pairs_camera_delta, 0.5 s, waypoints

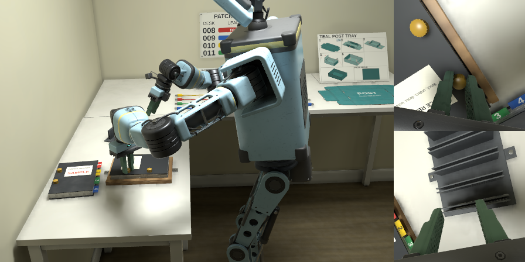R -201 -84 1824, -42 84 35, 32 -22 92, 45. L -256 141 1547, 3 90 43, -70 32 -64, 18. Base. Camera 1692, -2 -90 -43

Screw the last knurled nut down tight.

R: position x=-1 y=+0 z=+0 | L: position x=-1 y=+0 z=+0 rotation rx=-1.0 ry=-30.8 rz=-14.2 grip=+10 | base forward=+0 left=+0 turn_left=+0.0
